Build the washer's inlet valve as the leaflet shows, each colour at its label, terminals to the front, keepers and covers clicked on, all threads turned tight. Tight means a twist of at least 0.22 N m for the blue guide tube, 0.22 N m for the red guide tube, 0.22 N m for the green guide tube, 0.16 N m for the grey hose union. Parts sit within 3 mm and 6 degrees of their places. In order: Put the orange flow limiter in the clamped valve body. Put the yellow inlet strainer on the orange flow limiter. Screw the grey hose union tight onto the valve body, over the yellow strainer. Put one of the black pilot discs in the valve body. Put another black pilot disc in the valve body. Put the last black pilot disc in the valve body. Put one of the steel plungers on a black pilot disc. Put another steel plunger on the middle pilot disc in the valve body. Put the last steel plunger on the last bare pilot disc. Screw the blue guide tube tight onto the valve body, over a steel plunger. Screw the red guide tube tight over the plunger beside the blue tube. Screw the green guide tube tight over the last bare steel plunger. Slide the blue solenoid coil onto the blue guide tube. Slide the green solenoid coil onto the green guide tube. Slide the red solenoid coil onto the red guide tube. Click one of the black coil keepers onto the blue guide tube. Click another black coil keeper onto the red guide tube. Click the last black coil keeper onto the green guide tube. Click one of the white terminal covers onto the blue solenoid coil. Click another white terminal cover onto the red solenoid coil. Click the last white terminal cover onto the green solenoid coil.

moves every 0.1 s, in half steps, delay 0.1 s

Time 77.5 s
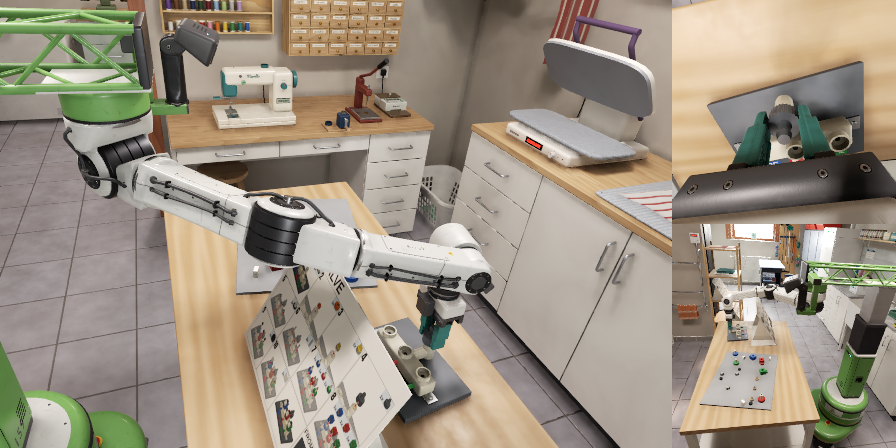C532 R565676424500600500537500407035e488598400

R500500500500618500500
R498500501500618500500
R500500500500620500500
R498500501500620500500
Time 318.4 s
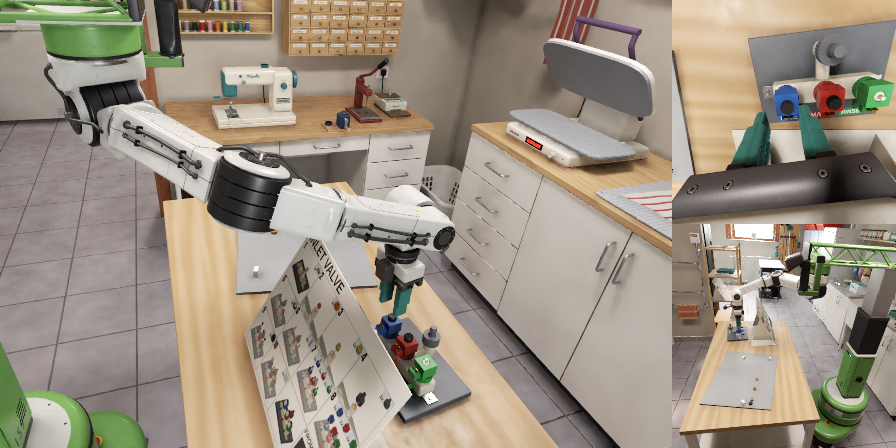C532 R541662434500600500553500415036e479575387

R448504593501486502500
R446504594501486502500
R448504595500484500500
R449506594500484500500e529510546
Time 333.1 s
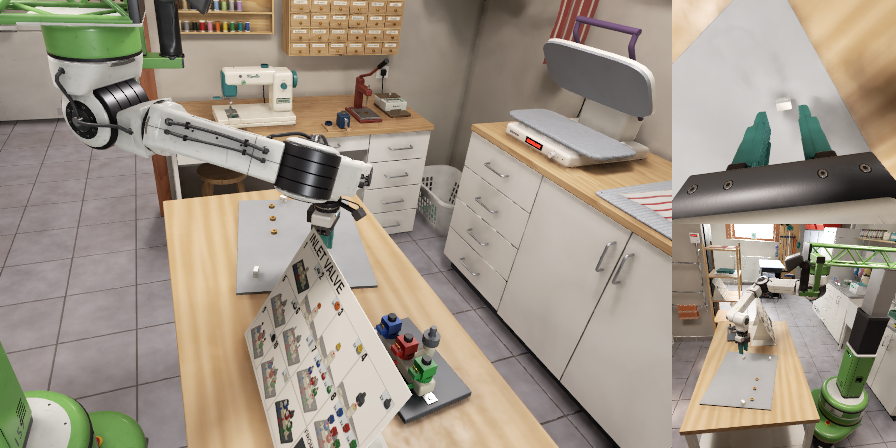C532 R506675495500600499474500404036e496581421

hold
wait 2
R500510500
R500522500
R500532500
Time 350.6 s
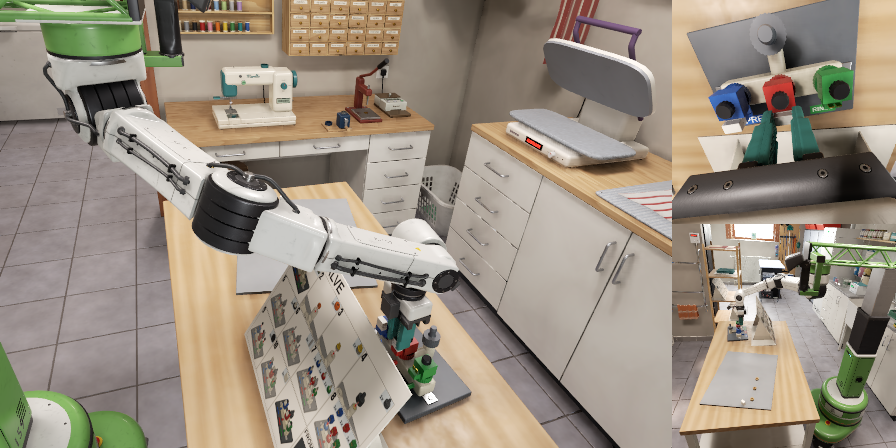C532 R545669414500600500545500411021e475581383

hold
hold
hold
hold
R498486501
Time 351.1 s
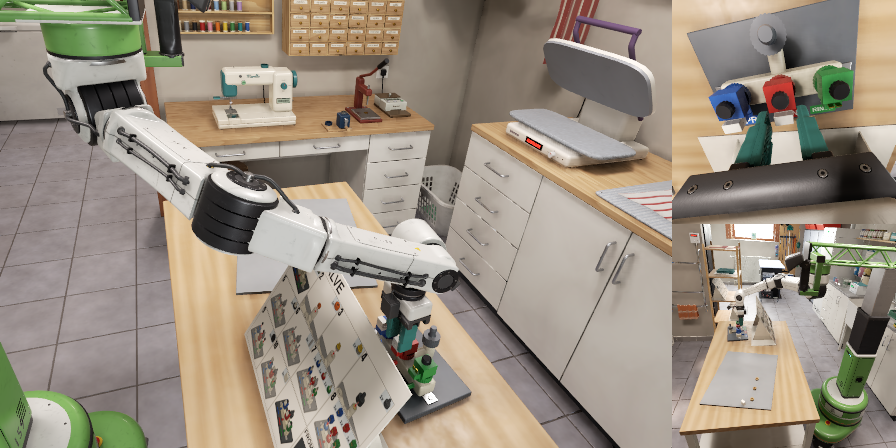C532 R545669414500600500545500411032e475581383

R495472510500500500504
R485464534500496500500
R471466565500492500500
R462480585500492500500
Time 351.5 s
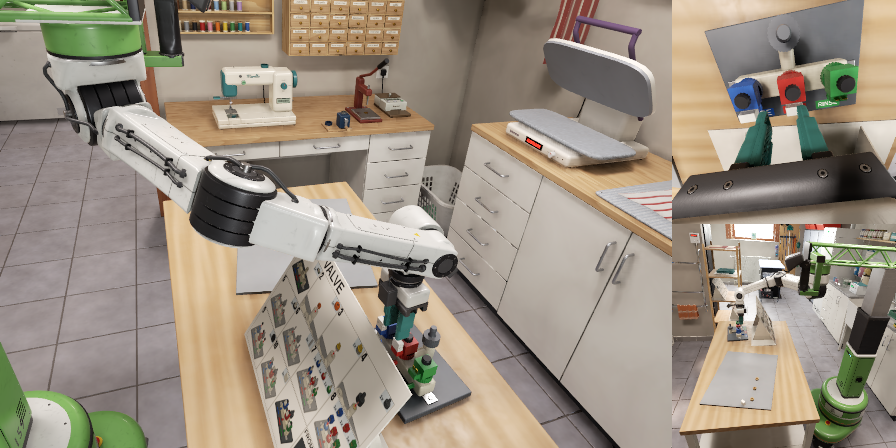C532 R543664419500600500547500412032e474577382

R459494593500490500500
R456502596500490500500
R454504597500490500500
R454506597500490503500
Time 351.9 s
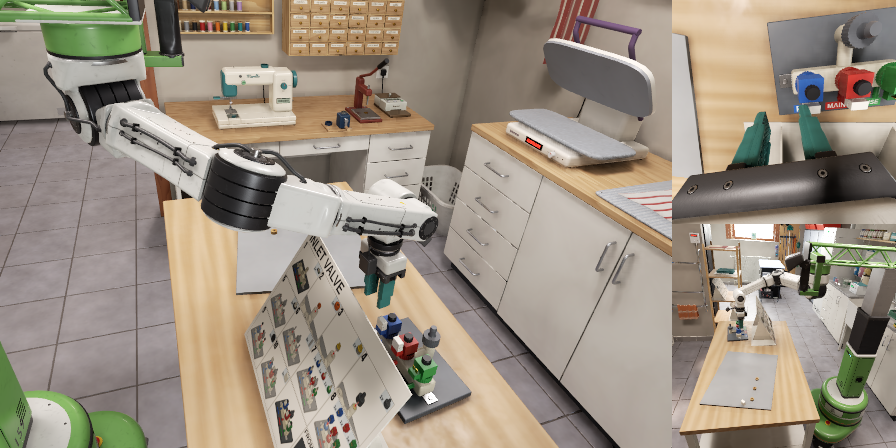C532 R534662439501600500553500415036e478573385

R457504598501490502500e529506536
R456504596500490500500e528506539
R456502596500490500500e533508551
R456502599500490500500
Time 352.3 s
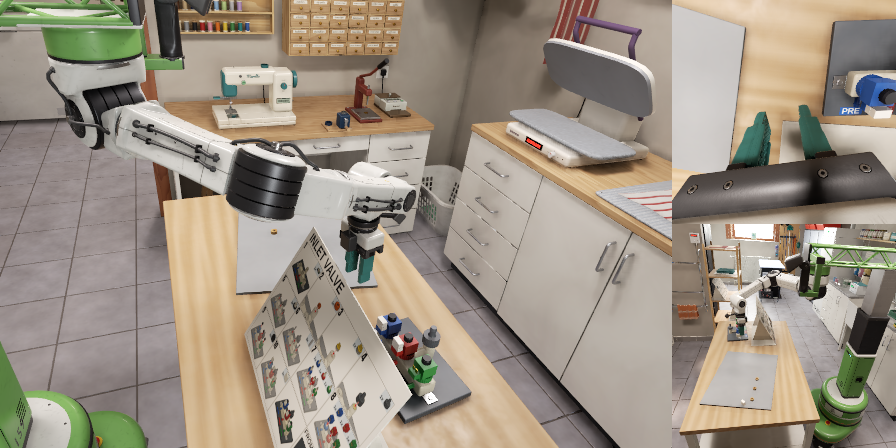C532 R524663461500600500560500420036e484574393

R454508597500490500500
R456506596500490500500
R456504596501490502500
R457502598501490502500
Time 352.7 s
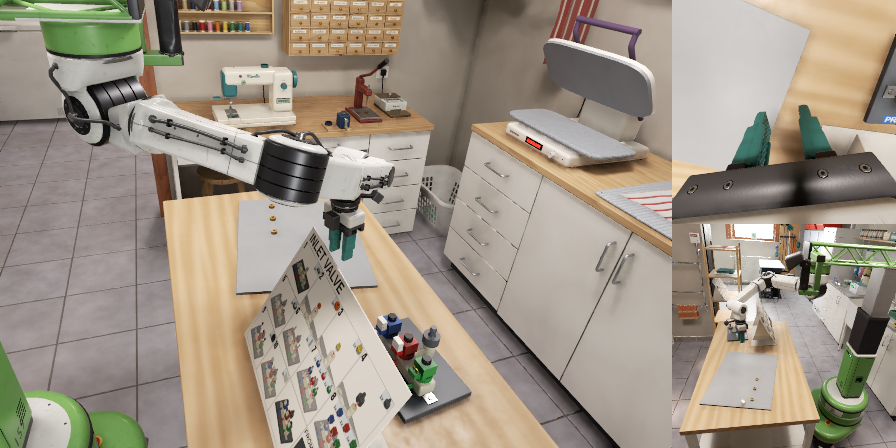C532 R515665482500600500565500424036e491575407

R457502598500488500500
R454504597500488500500
R454504597500490500500
R456504596500490500500
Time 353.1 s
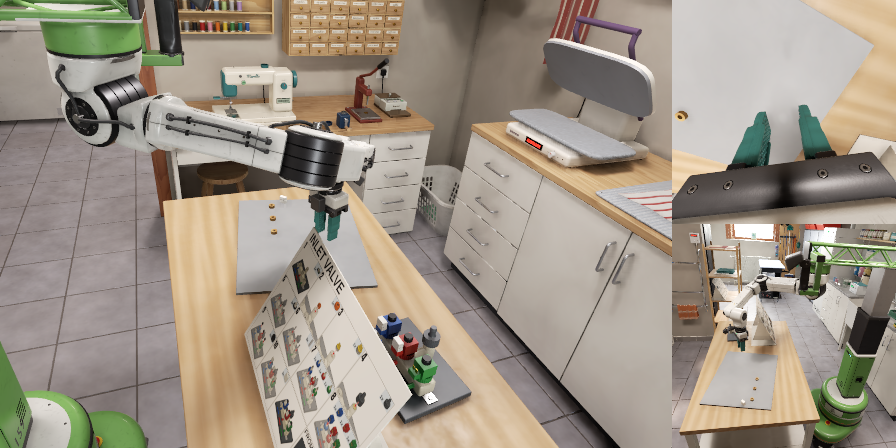C532 R505666503500600500572500430036e497577424

R456504596502490499500
R456504596502490499500
R457504598500490500500
R457504598500490500500
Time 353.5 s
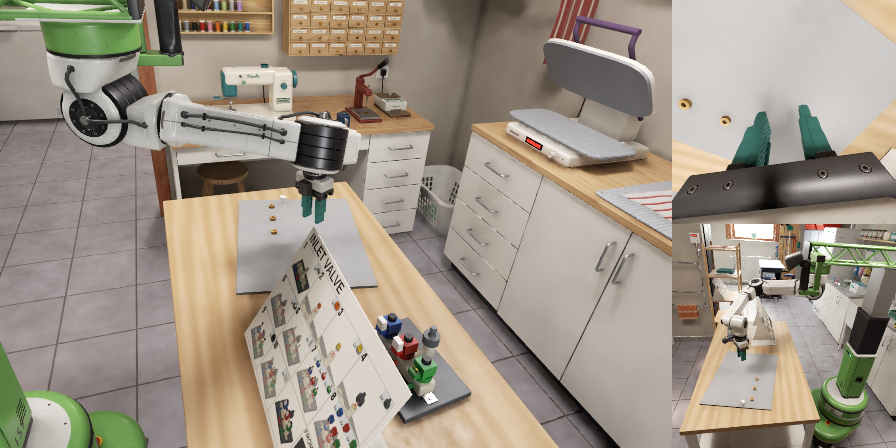C532 R497667521500600500576500435036e500580444

R456504596500490500500
R456504596500490500500
R454504597503490500500
R454504597503490500500
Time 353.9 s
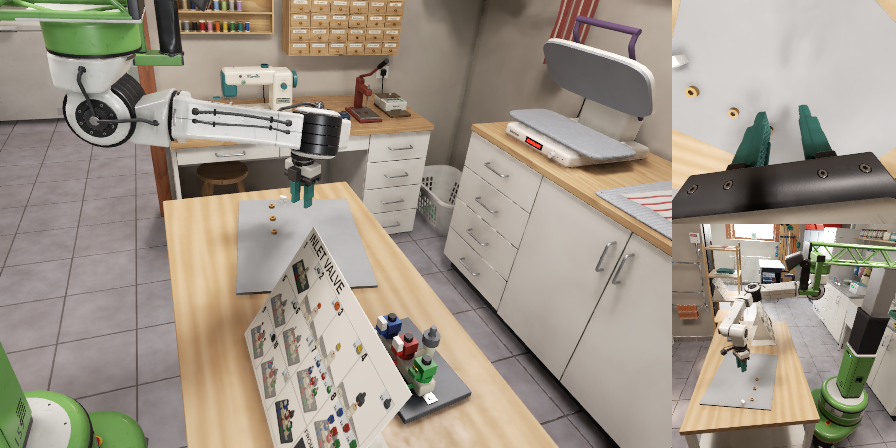C532 R486668545500600499581500442036e498583466

R456504596502490499500
R456506596500490500500
R458508595500490500500
R461516589502490499500
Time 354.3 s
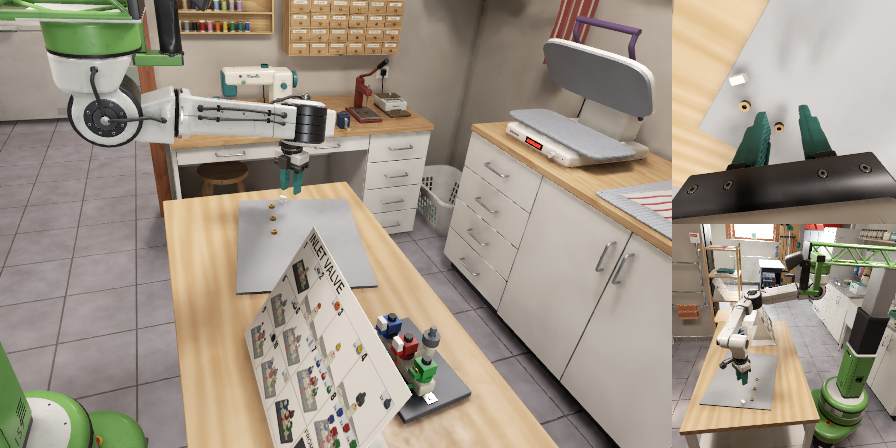C532 R476669566499600499585500448036e490585486

R464524578502490499500
R476528552
R490526525
R498516507
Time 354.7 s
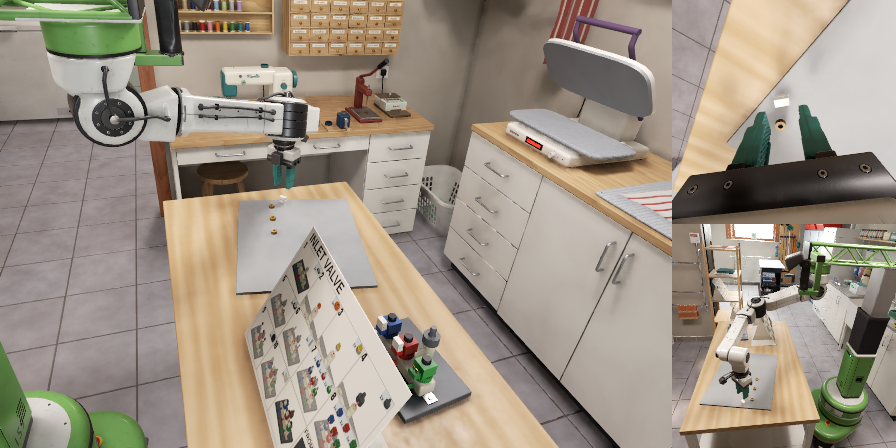C532 R470674581500600499588500453036e479590502

hold
hold
hold
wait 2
R500508500
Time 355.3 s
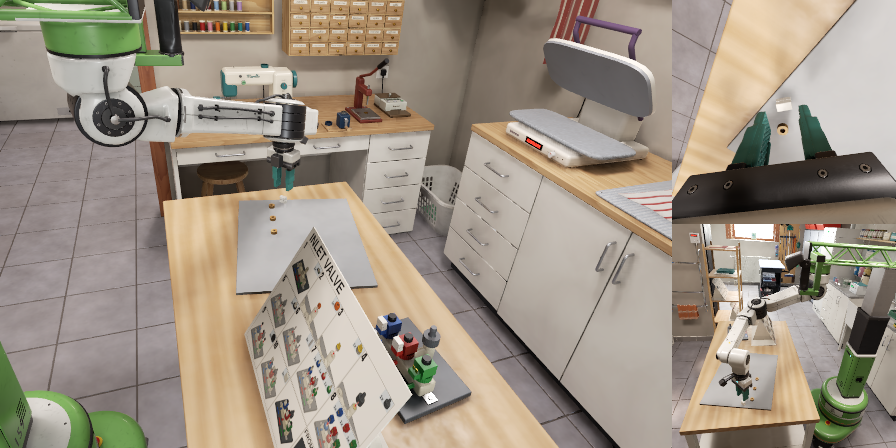C532 R470676581500600500588500453036e478591503

R500520500
R499532498
R500536500500502500500
R498534501
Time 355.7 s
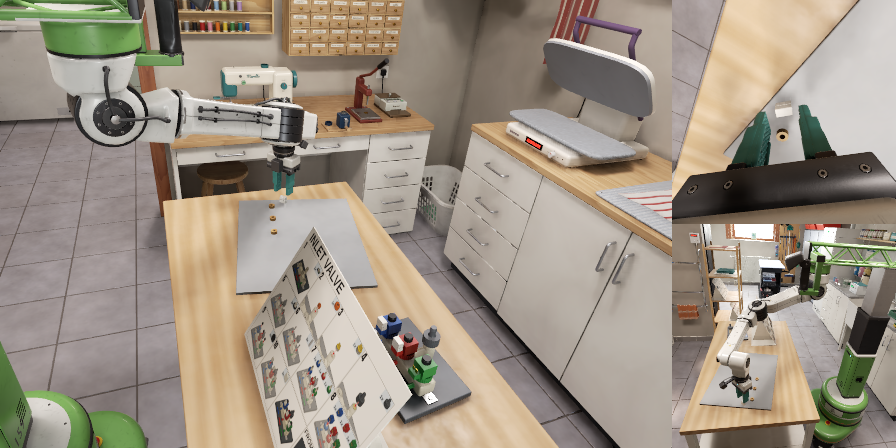C532 R470681581500600500588500452036e477593504

R500524500
R500512497
hold
hold
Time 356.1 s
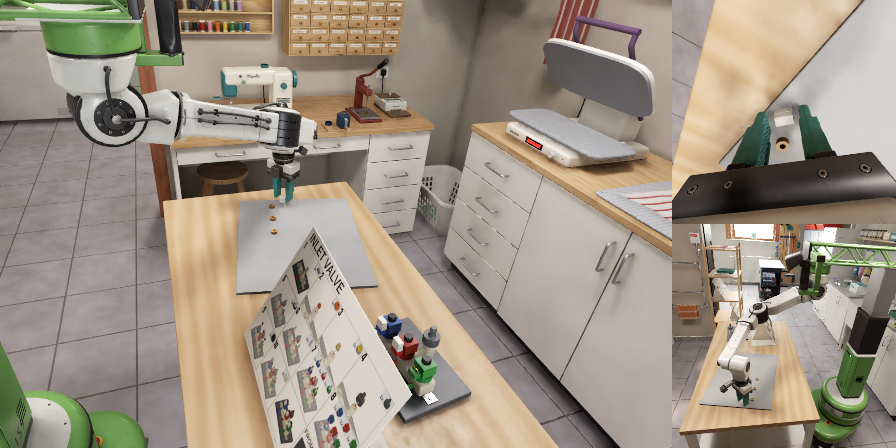C532 R470685581500600500588500452036e475597504

R500500500500500500464
hold
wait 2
R500498500
hold
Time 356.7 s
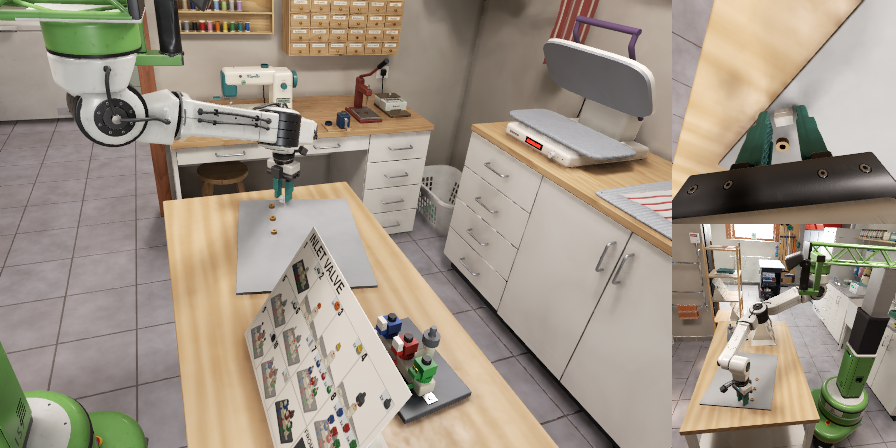C532 R470685581500600500588500452026e475597504

hold
hold
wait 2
R500484500
R500466500
